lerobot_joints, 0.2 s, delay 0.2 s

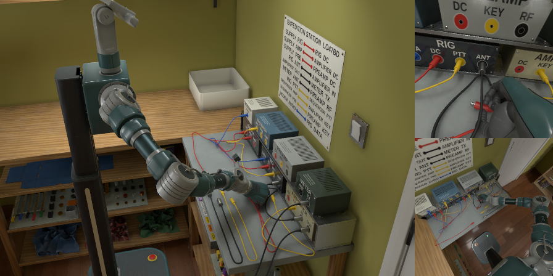R joints 49 61 -85 98 23 -27 99, 549 -202 -4, 12 46 -88, 97 -26 -1, 1, tips 18 34 106, 19 57 107, 6 44 71, -10 40 63, -21 40 56. Torso joints 733. Base. Camera 72 -1411 1031, 19 84 -51, 97 -23 -1
{"j1.pos": 49.0, "j2.pos": 60.6, "j3.pos": -84.7, "j4.pos": 97.9, "j5.pos": 22.7, "j6.pos": -27.0, "j7.pos": 98.6, "grip.pos": 1, "thumb_x.pos": 18.3, "thumb_y.pos": 34.3, "thumb_z.pos": 105.5, "index_x.pos": 19.0, "index_y.pos": 56.7, "index_z.pos": 106.9, "middle_x.pos": 6.3, "middle_y.pos": 43.6, "middle_z.pos": 71.0, "ring_x.pos": -9.7, "ring_y.pos": 40.3, "ring_z.pos": 62.9, "little_x.pos": -20.9, "little_y.pos": 39.6, "little_z.pos": 56.5, "t1.pos": 733.0, "forward.pos": 0.0, "left.pos": 0.0, "turn_left.pos": 0.0}

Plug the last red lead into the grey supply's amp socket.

{"j1.pos": 49.9, "j2.pos": 64.6, "j3.pos": -85.5, "j4.pos": 99.0, "j5.pos": 25.6, "j6.pos": -24.5, "j7.pos": 96.2, "grip.pos": 0, "thumb_x.pos": 20.3, "thumb_y.pos": 55.2, "thumb_z.pos": 93.0, "index_x.pos": 22.8, "index_y.pos": 36.9, "index_z.pos": 94.2, "middle_x.pos": 6.4, "middle_y.pos": 43.6, "middle_z.pos": 65.9, "ring_x.pos": -9.7, "ring_y.pos": 40.3, "ring_z.pos": 59.1, "little_x.pos": -20.8, "little_y.pos": 39.9, "little_z.pos": 53.2, "t1.pos": 733.0, "forward.pos": -0.1, "left.pos": 0.0, "turn_left.pos": 0.0}
